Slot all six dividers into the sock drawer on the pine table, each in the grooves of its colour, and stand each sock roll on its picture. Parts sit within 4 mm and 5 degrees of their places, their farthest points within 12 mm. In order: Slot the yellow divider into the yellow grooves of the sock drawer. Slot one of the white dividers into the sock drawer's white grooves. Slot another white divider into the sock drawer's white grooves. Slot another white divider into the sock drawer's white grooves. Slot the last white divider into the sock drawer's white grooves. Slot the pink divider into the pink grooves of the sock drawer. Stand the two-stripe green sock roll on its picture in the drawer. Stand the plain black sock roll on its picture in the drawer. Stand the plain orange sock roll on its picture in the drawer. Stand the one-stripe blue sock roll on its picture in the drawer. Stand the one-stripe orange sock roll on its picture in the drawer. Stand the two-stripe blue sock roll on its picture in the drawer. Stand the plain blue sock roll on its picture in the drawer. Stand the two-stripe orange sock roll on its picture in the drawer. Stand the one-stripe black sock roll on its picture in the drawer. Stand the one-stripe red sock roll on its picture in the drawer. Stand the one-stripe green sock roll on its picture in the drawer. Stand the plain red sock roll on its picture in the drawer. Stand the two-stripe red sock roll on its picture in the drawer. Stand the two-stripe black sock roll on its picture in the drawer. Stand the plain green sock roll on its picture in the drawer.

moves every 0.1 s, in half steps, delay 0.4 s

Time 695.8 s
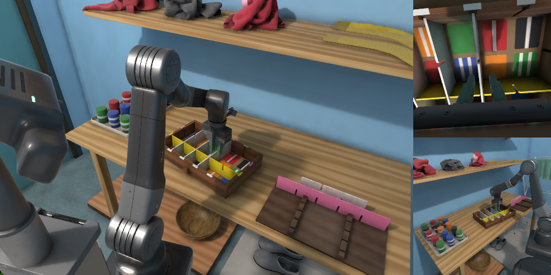C536 R510672461500600500575500434027e467560399

R595498454500444498500
R594502456498442498500
R594502456498442498500
R593502453500442500500
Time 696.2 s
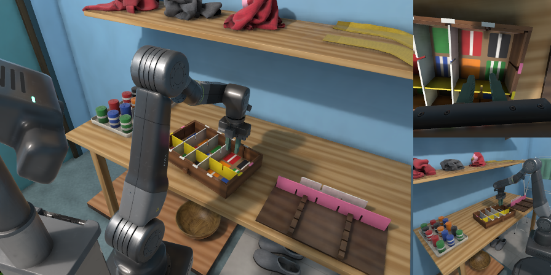C536 R530665451499600500590501456027e475559394

R593500453500442500500
R592500455500444498500
R594500456500444498500
R595502454500442498500
